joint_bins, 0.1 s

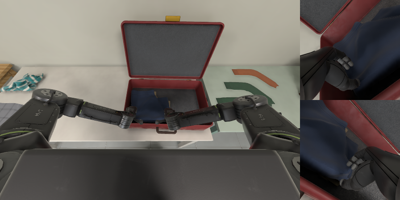R joints 55 36 -114 112 6 -74 111, 376 -108 846, -3 0 -100, 100 -7 -3, 34, tips 13 16 104, 17 63 105, 3 63 105, -11 63 102, -23 65 91. L joints 60 35 -120 110 3 -67 110, 391 105 843, 0 0 -100, -100 7 0, 34, tips 12 -16 105, 18 -63 105, 3 -63 105, -11 -63 102, -23 -64 92. Torso joints 870. Base. Head 0 60. Camera 120 0 1523, 50 0 -87, 0 -100 0

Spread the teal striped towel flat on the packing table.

131 131 129 134 129 126 125 107 128 128 128 128 128 128 128 128 128 128 128 128 128 128 128 132 130 129 134 131 125 125 107 128 128 128 128 128 128 128 128 128 128 128 128 128 128 128 128 128 128 128 128 128
